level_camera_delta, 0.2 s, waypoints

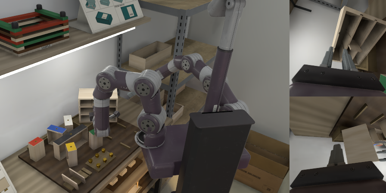R -17 869 1468, -73 68 1, -2 0 -100, 0. L -185 830 1259, -25 7 97, 10 99 -4, 30. Base. Camera 1042, 4 51 86, 100 -8 0

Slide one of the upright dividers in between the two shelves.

R500500500500500500501 L507496517505511509500 B500500500
